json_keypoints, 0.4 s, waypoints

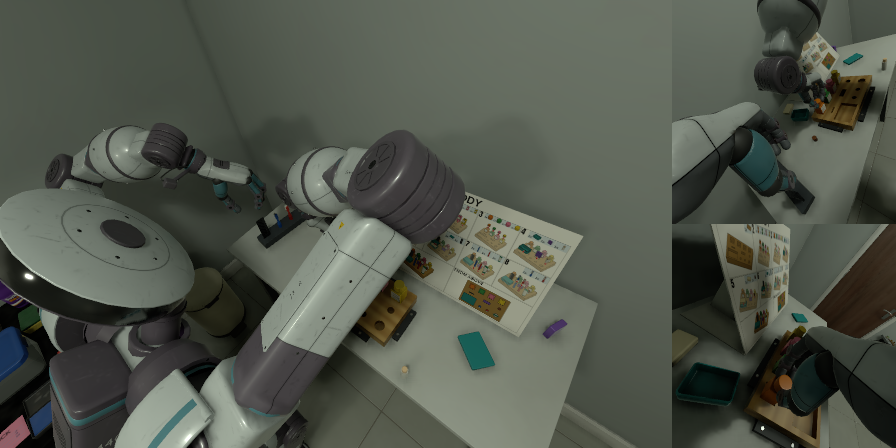R 590 -59 900, 0 0 -100, 3 -100 0, 17, tips 17 40 152, 34 76 154, 9 78 154. L 483 203 1053, 0 0 -100, -81 58 0, 38, tips 22 -29 153, 33 -87 155, 9 -87 155. Camera 221 -454 1634, 45 50 -74, 63 -76 -13
{"right": {"points": [589.8, -59.1, 1019.9, 589.7, -40.7, 899.9, 590.6, -77.7, 900.0], "thumb": [17.1, 39.6, 152.0], "index": [34.0, 76.3, 153.9], "middle": [9.2, 77.5, 153.7]}, "left": {"points": [482.4, 203.6, 1172.8, 459.0, 219.9, 1052.7, 506.1, 186.1, 1052.9], "thumb": [21.5, -29.0, 153.1], "index": [33.3, -87.2, 154.7], "middle": [9.1, -87.5, 154.6]}}

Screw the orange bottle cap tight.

{"right": {"points": [589.7, -58.8, 1022.3, 589.8, -47.0, 902.3, 590.3, -70.8, 902.3], "thumb": [16.6, 39.5, 152.1], "index": [34.0, 75.6, 154.1], "middle": [10.0, 77.5, 153.7]}, "left": {"points": [481.8, 204.2, 1172.9, 458.7, 220.4, 1052.8, 505.5, 186.7, 1053.0], "thumb": [21.7, -29.1, 153.1], "index": [33.3, -86.6, 154.8], "middle": [9.1, -87.8, 154.6]}}
